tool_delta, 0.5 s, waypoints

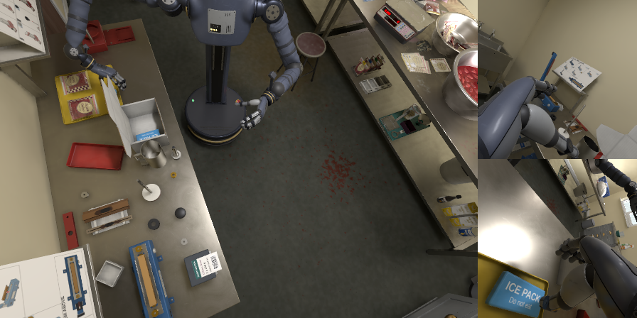R -521 1114 766, 6 93 -37, 99 -1 15, 78, tips 15 0 124, 21 93 125, 4 94 125, -13 94 122, -28 95 107. L 108 893 524, -96 17 -24, -18 29 94, 96, tips 15 12 123, 21 -106 124, 4 -106 125, -13 -107 122, -28 -104 102. Base. Camera 2062, 11 94 33, 99 -11 0

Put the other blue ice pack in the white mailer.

R502457528492504487501t500500500i500500500m500501500r500500500l500500500 L500500500 B500500499
